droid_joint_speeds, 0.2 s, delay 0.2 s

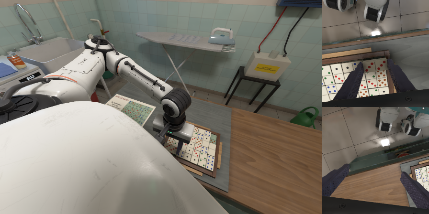R joints 117 52 -90 126 -64 97 -104, 322 -188 271, 0 0 -100, 0 100 0, 128. L joints 86 57 -102 137 77 -81 106, 300 201 62, 0 0 -100, -42 91 0, 58. Torso joints 364. Base. Head 49 46. Camera 123 60 534, 46 52 -72, 75 -66 0

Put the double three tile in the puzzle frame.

[0.00, 0.00, 0.00, 0.00, 0.00, 0.00, 0.00, 0.00, -0.03, 0.00, -0.02, 0.00, -0.05, 0.02, 0.00, 0.58, 0.000, 0.000, 0.000, 0.00, 0.00, 0.00]
